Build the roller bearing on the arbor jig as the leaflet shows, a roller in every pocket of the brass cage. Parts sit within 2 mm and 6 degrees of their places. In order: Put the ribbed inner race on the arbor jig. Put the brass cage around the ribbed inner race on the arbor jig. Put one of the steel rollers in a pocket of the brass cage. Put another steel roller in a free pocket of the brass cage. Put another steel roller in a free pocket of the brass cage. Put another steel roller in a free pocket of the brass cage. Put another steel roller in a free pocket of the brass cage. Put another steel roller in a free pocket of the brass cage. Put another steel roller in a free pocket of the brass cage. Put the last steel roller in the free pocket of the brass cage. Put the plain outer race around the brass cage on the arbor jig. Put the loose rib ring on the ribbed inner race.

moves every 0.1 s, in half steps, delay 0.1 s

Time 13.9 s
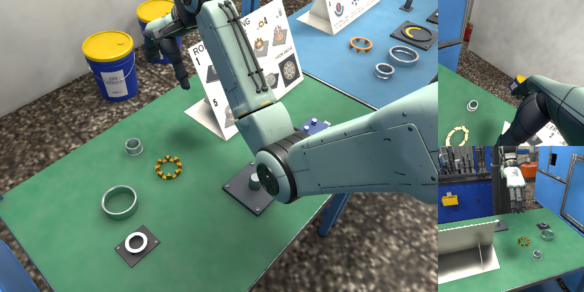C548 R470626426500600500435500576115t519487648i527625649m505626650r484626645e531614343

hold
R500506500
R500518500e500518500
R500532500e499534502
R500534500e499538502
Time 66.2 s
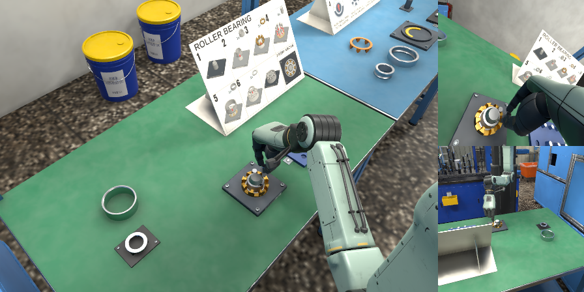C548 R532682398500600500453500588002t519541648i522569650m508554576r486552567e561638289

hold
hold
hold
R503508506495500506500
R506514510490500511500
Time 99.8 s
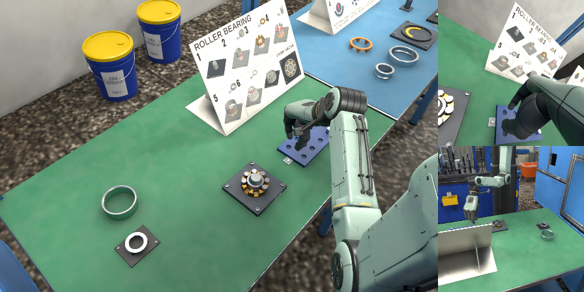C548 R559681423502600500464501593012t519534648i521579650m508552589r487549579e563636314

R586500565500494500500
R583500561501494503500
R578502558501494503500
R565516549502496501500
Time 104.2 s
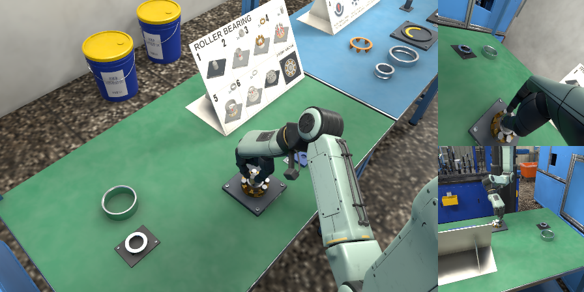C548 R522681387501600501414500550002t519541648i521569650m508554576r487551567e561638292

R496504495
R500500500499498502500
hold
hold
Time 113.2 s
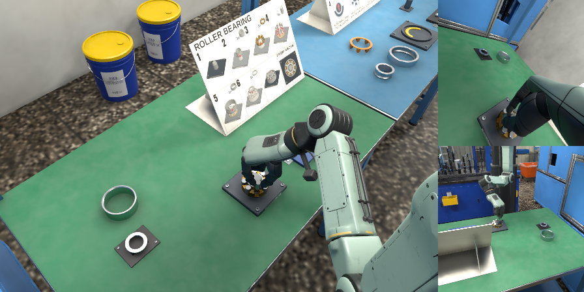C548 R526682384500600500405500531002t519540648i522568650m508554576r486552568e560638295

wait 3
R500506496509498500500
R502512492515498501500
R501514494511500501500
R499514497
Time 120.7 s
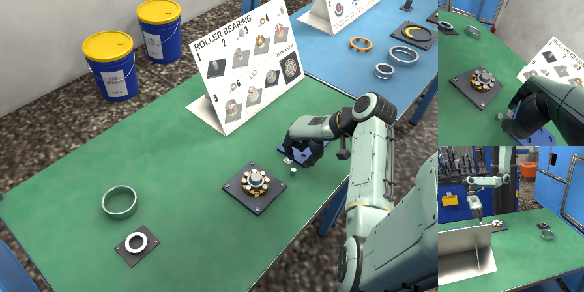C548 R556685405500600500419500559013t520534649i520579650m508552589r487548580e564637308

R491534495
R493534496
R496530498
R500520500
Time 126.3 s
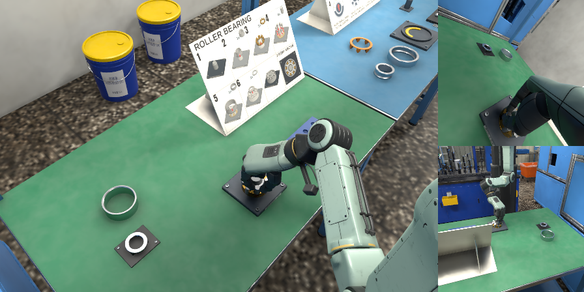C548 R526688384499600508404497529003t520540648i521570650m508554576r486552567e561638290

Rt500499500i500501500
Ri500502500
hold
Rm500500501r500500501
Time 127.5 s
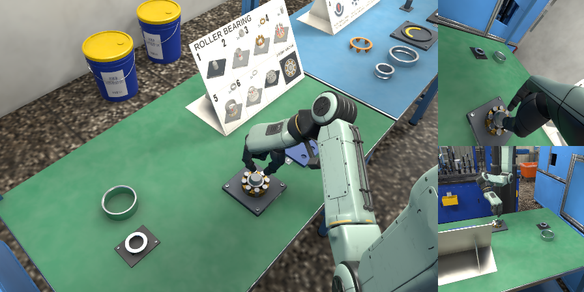C548 R528677392500600504404498529006t520538648i521574650m508552585r486549576e560638302

R506498528496500498500m500500503
hold
R500498500500500500500m500500502
hold
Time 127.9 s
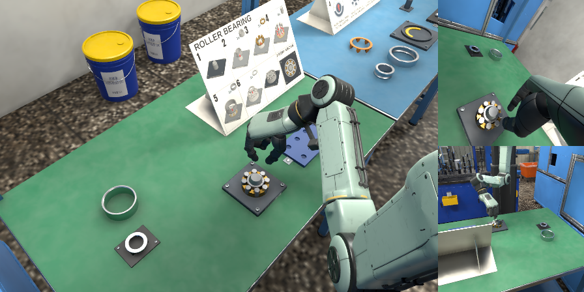C548 R530676399501600500404501529006t519538648i521574650m508552588r486549579e560637311

hold
Rt500498501i500503501m500500502
Rt500488503i500515503m499502511
Rt500471503i503531503m498516539
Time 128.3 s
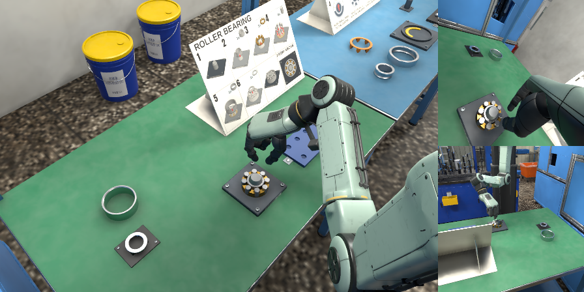C548 R530676399500600500404500529008t519537649i521576651m508552590r486549579e560637311

R500500500t500462500i507540500m498549555
Rt500462496i507532497m500562546
Rt500475496i507520496m502551520
Rm502531503
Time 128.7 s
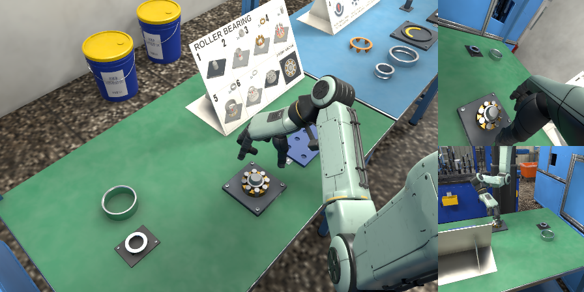C548 R530676399500600500404500529086t519500650i527616652m506594647r486549579e560637311

Rm501515500
hold
R490500497t500503501i500496501m500495500
R472502492t500506501m500495499
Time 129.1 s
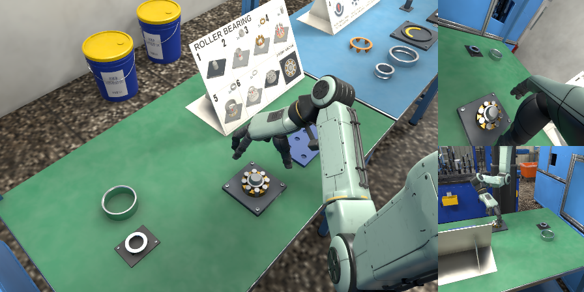C548 R530676399500600500404500529115t519487648i530625649m508625650r486549579e560637311

R450502488500502500500t500507501i500495500m500496500
R431500485500504500500t500503501i500499500
R418500480502506501500t500504501i500499500m500497500r500500499
R406502476502510501500t500501500m500499500r500500501
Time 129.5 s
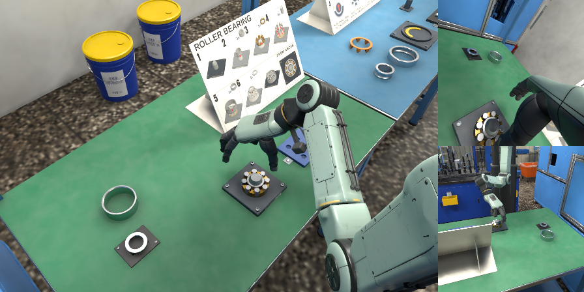C548 R517677396501600500405501531108t519493649i530620650m508620650r486549579e558637308

R400502475501512503500
R398502474501514503500t500504500i500497500m500498500r500500499
R399502477501514503500t500508501i500495500m500496500r500500496
R399502477501512503500t500509501i500495500m500495500
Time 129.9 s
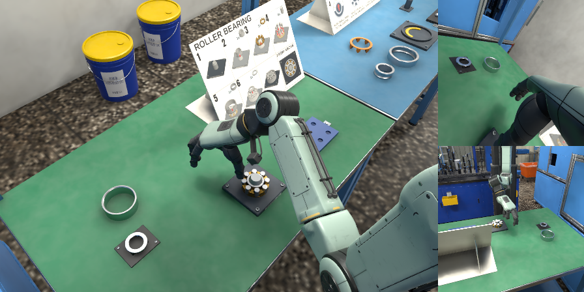C548 R498677391501600500408501539103t519496649i530618651m508619650r486549580e557637305

R397502476501512503500t500496499i501502499m500501500r500500502
R398502474501512503500
R400502475499512502500
R399502477499512502500i500501500
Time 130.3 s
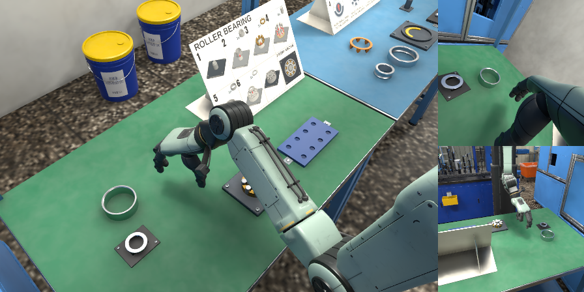C548 R475678386501600500412501548100t519498649i531617650m508617650r486549579e552637307

R397500476501512503500
R397500476501512503500
R405502478501512503500
R418504480502510501500
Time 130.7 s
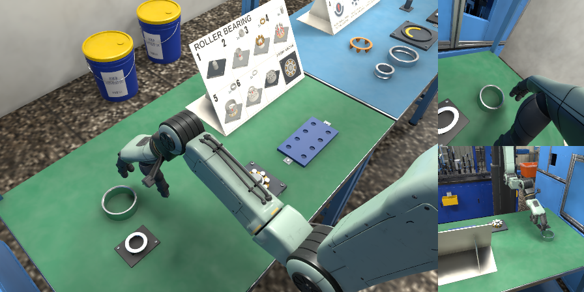C548 R453678380501600499417501556103t519495649i531618650m508618650r486549580e543635311

R434506484502506501500
R454510490
R474510493
R490506497499500502500
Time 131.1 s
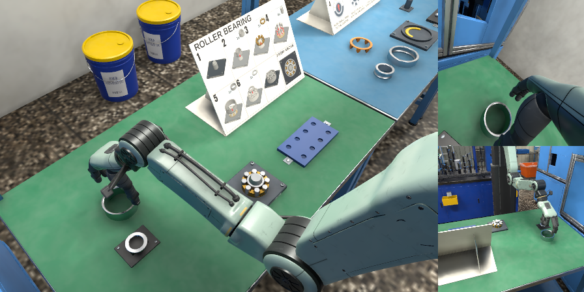C548 R437680377501600500420501560103t519495649i531618650m508618650r486549580e534633313

hold
hold
hold
hold
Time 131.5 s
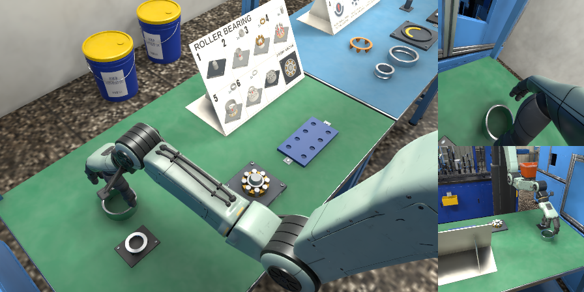C548 R436681376500600500420500560103t519495649i531618650m508618650r486549580e534633314

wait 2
R502516501
R501534503
R501546503
R500550500
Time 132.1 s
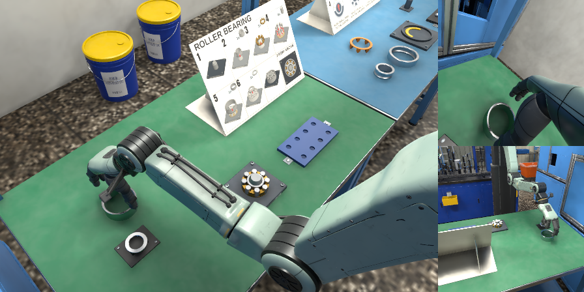C548 R436684377500600500420500560103t519495649i531618650m508618650r486549580e534633314

R501544498
R500530500
R500516500
hold
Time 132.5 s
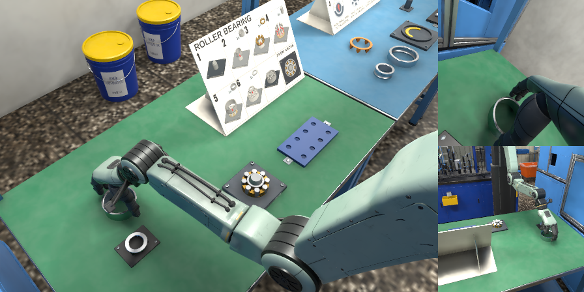C548 R436694377500600500420501560103t519495649i531618650m508618650r486549580e534633314

hold
hold
Rt500504500i500496500m500497500
Rt500505500i500494500m500495500
Rt500505500
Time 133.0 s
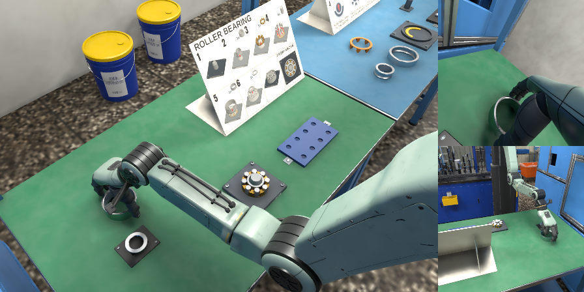C548 R436694377500600500420500560097t519498649i531614650m508615650r486549580e534633313

Rt500505500i500495500m500495500
Rt500505500i500494500m500495500
Rt500505500i500494500m500495500
Rt500505500i500494500m500495500
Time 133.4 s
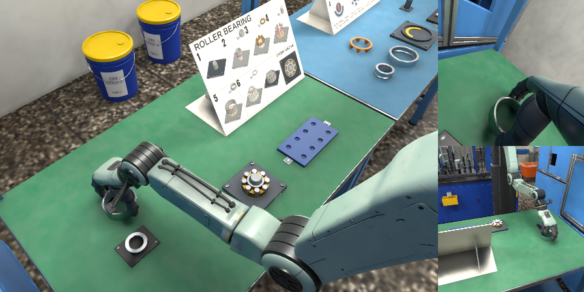C548 R436694377500600500420500560087t519503649i531608650m508610650r486549580e534633313

Rt500501500i500499500m501500500
Rt500509501i499495501m500497500r500500498
Rt501517500i499492500m500493499r500500496
Rt501523499i499488500m500490499
Rt501522499m500490499r500500496
Rt501522499i499487500m500489499r500500497
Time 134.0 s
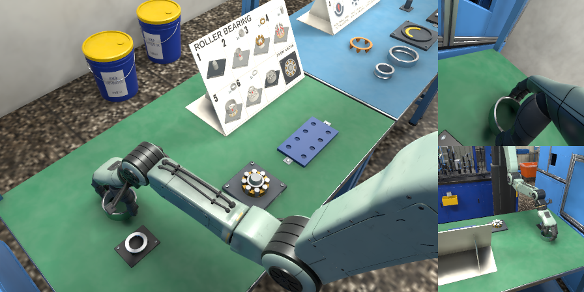C548 R436694377500600500420500560083t520505649i531607650m508608650r486549576e534633313

Rr500500497
Rr500501497
hold
Ri499488500r500501497
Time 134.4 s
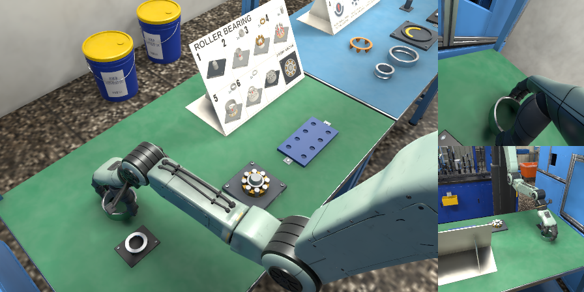C548 R436694377500600500420500560083t520505649i531607650m508608650r486549573e534633313

R500492500
R500480500r500501497
R502462501
R508442502
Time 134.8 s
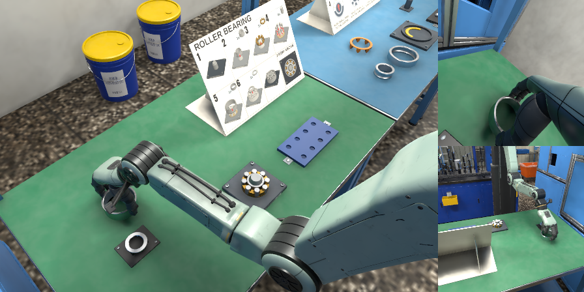C548 R436692377500600500420500560083t520505649i531607650m508608650r486551569e534633313

R527434505500502500500
R554438510500504500500
R579454514500506500500
R595476516500506500500
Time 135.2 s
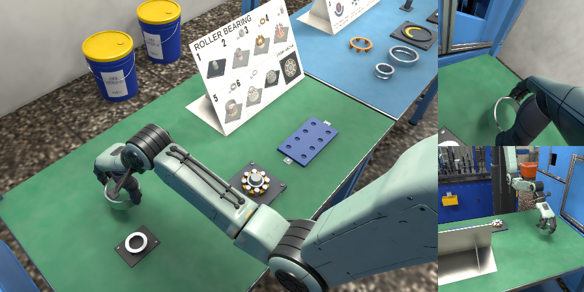C548 R445679378500600500421499562083t520506649i531607650m508608650r486551568e541635311

R602492517498506499500
R604498518499508497500
R602498517499508497500
R602498517501506498500
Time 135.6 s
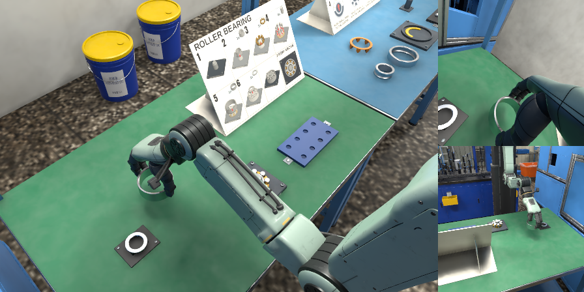C548 R464677382499600500424500565083t520506649i531607650m508608650r486551568e550637305

R604498518501506498500
R604498518498506499500
R603498519498506499500
R603498519501508498500
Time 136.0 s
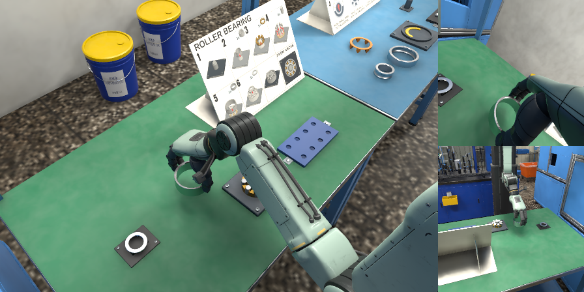C548 R487677385499600500427500569083t520506649i531607650m508608650r486551568e559638298

R602498517501508498500
R602498517499506497500
R595498516501506498500
R585500515
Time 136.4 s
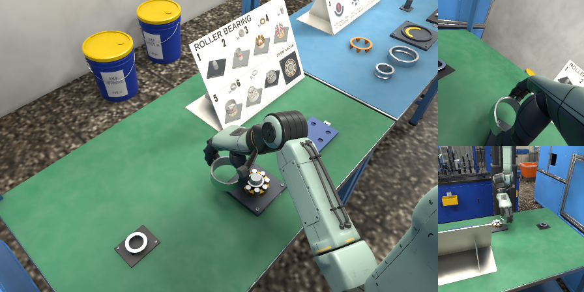C548 R510677389499600500431499572083t520506649i531607650m508608650r486551568e562638291

R568504513499502497500
R547508509499502497500
R527508505
R511504501
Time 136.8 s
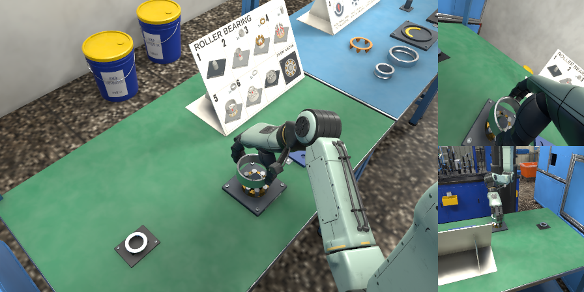C548 R526678392499600500432500574083t520506649i531607650m508608650r486551568e561638289

hold
hold
hold
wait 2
R500506500
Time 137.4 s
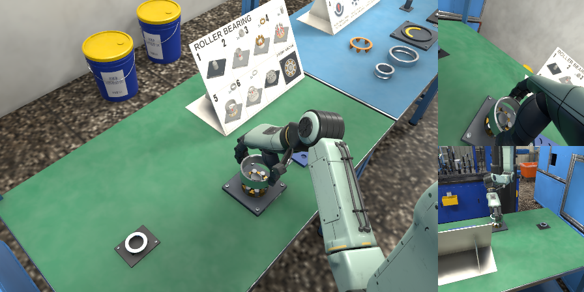C548 R526679392500600500433500574083t520506649i531607650m508608650r486551568e561638289

R500516500
R498522499
R498520499
R499518497
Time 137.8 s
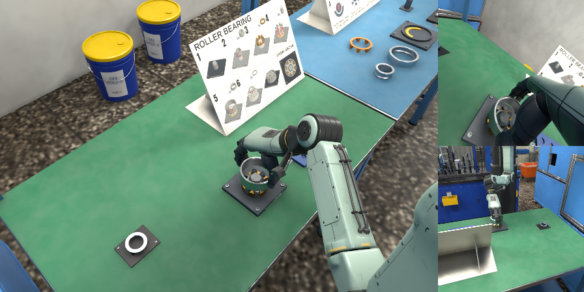C548 R526683392500600500433500574083t520506649i531607650m508608650r486551568e561638288

R500514500
R500516500
R500518500
R500518500
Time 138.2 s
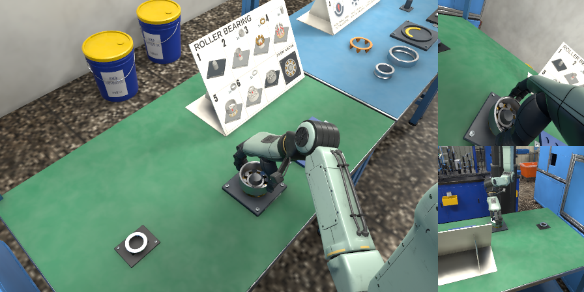C548 R526687392500600500432500574083t520506649i531607650m508608650r486551568e561638288

R501516498
R500512500
R500508500
R500504500
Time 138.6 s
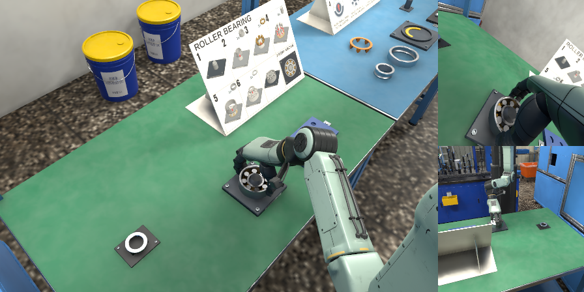C548 R526691392500600500433500574083t520506649i531607650m508608650r486551568e561638288

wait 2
R500502500t500511500i500494500m500495500
Rt500499500i500499500m500499500
Ri500501500m500501500
hold
R501500498t500500501i500501500m500501500
R501496498t500499500i500501500m500501500
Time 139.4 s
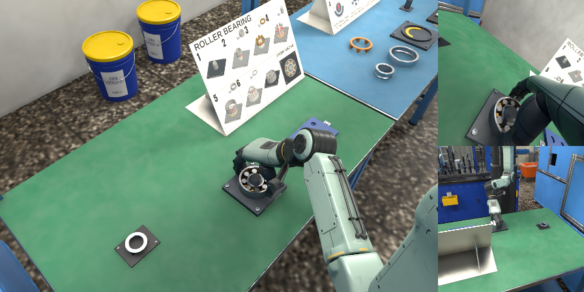C548 R526692392500600500433500574086t520503649i531608650m508609650r486551568e561638288

R500480500t500495500i500505500m500505500r500500501
R498462499t500492500i499509500m500509500r500498505
R485450490r500499506
R464450479t500497500i500503500m500503500r500499507
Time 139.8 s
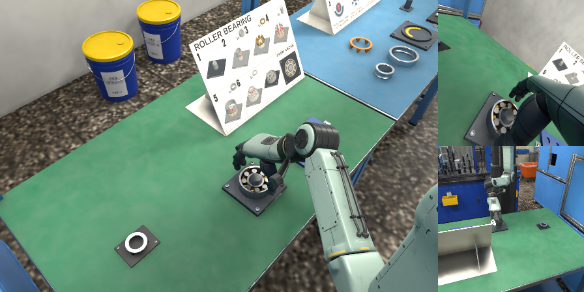C548 R525686391500600500433500574100t519497649i531616650m508616650r486550571e561638288

R440470464500498500500m500499500r500499506
R418490453r500499505
R410500447500498500500
R410500447
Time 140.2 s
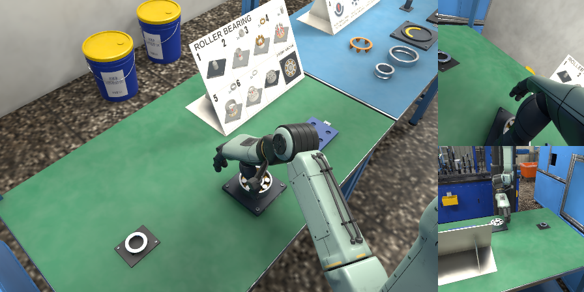C548 R511680383501600500432500573102t519496649i531617650m508617650r486548579e564637285

R412500448499498502500
R412498448499496502500
R410498447
R410500447
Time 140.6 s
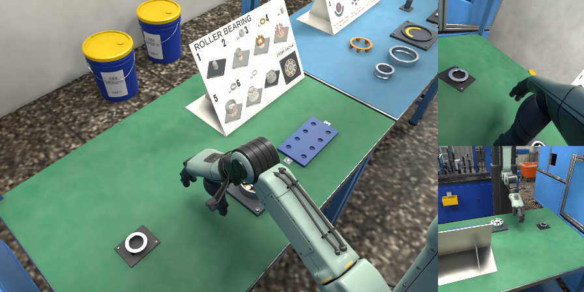C548 R491680371501600501431500572102t519496649i531617650m508617650r486549579e567637286

R410500447498498504500
R412500448
R411500450499496502500
R413500450
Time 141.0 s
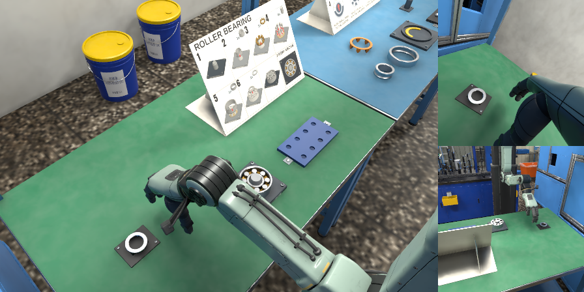C548 R471680359501600500430500571102t519496649i531617650m508617650r486549579e565638291

R420500454
R433502461
R452506471
R470510480
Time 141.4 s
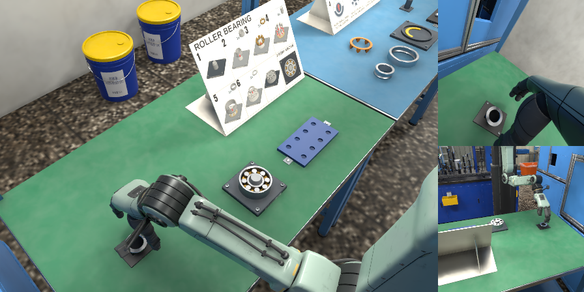C548 R454680350501600501429500571102t519496649i531617650m508617650r486549579e557638297

R484508492499498502500
hold
hold
hold
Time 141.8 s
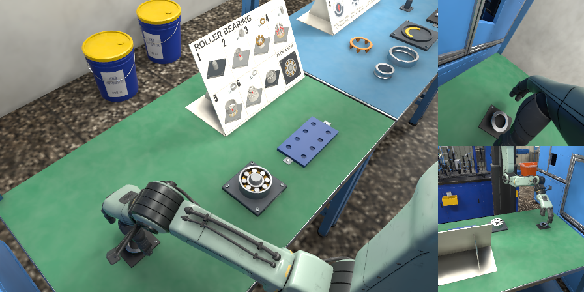C548 R451682348500600500429500570102t519496649i531617650m508617650r486549579e555638297

hold
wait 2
R501516503t500503500i500496500m500496500
R500534504t500506500i500492500m500493500
R500546504t500509500i500490500m500490500
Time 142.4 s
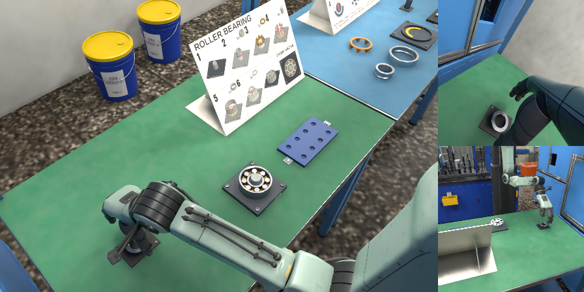C548 R451683348500600500429500570101t519496649i531616650m508616650r486549579e555638297

R501550503t500510500i500489500m500489500
R502544501t500510500i500494500m500489500
R500530500t500508500i500494500m500495500
R500516500t500503500i500496500m500496500
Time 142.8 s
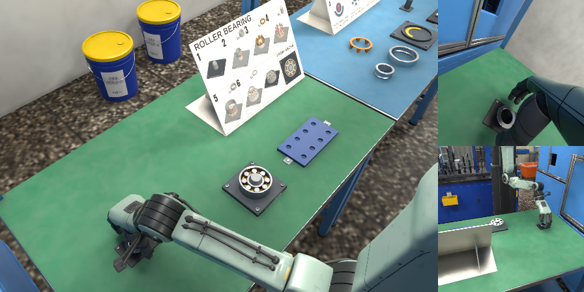C548 R451693349500600500429500570076t520508649i531603650m508603650r486549579e555638297

Rt500502500
Rm500498500
Rt500508499i499496500m500495499r500500498
Rt500501500i500498500m500498500r500500501
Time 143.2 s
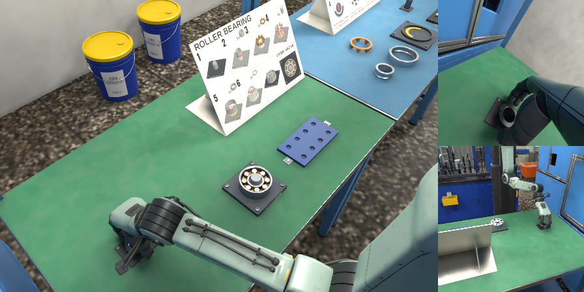C548 R451696349500600500429500570068t520512649i531600650m508599650r486549579e556638297

Rt500503500i500495500m500496500r500500501
Rt500504500i500495500m500496500
Rt500504500i500495500m500495500
Rt500504500i500495500m500495500
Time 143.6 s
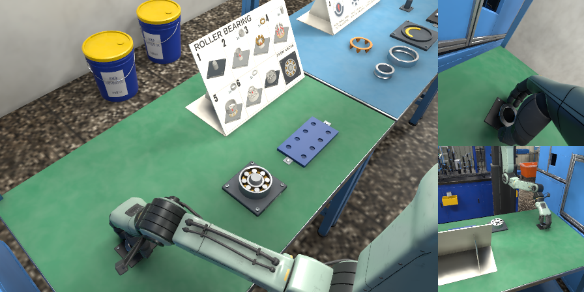C548 R451696349500600500429500570057t520517649i531594650m508594649r486549580e556638297

Rt500504500i500495500m500496500
Rt500504500i500495500m500496500
Rt500504500i500495500m500496500
Rt499500500i501500500m500501500
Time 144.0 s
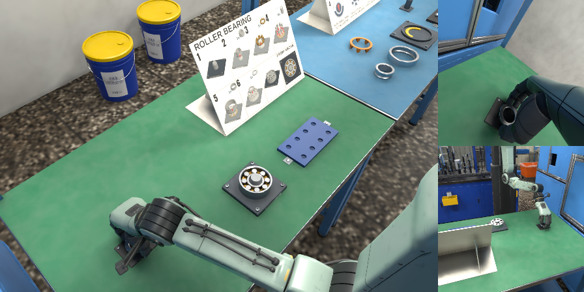C548 R451695349500600500429500570049t520521649i531588650m508589650r486549580e556638297

Rt500504500i500499500m500499500r500500499
Rt501509498i499498499m500498499r500500496
Rt501511498i499496499m500495499
Ri499495499r500500496
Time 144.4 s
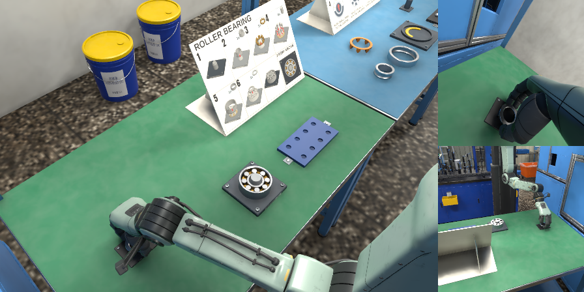C548 R451695349500600500429500570047t520522649i531588650m508589650r486549577e556638297

R500498500t501509499i500494499m500494499r500500497
R500488500r500500497
R500474500r500501497
R504456502t500510499r500501497
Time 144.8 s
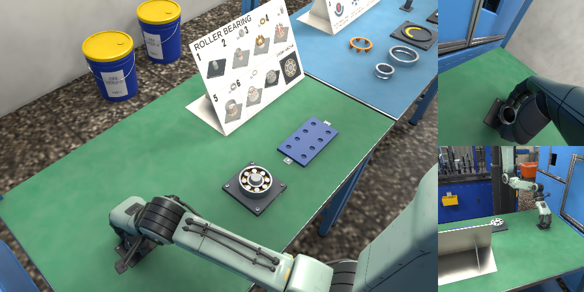C548 R451693349500600500429500570046t520522648i531588649m508588650r486549573e556638297

R511442506
R529438517500502500500r500501497
R551444531
R569466540498502499500
